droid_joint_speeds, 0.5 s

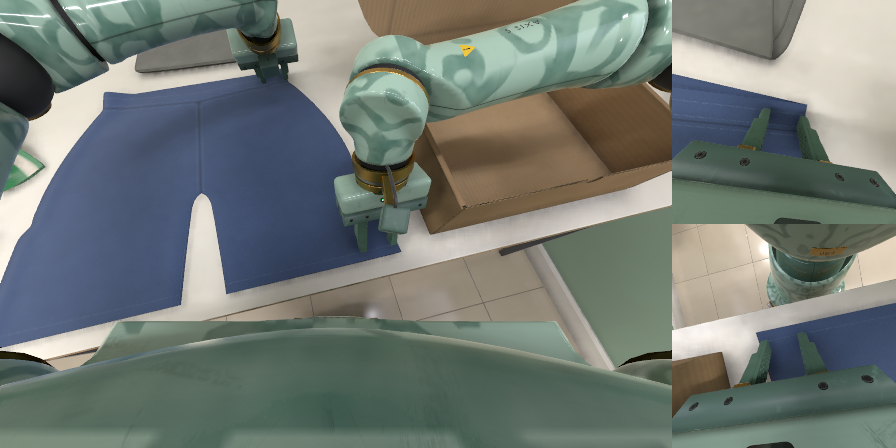R joints 113 22 -98 125 -100 100 -125, 327 -66 17, -37 -9 -92, -24 97 0, 39. L joints 106 24 -91 81 88 -94 103, 711 139 18, 47 11 -88, 24 -97 0, 39. Torso joints 140. Base. Head 0 69. Camera 220 0 363, 36 0 -93, 0 -100 0

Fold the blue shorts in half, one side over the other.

[-0.01, -0.03, 0.00, -0.02, 0.00, -0.01, 0.01, 0.72, 0.00, 0.02, 0.00, 0.00, 0.01, 0.00, -0.02, 0.72, -0.001, 0.000, 0.000, 0.000, 0.00, 0.00]
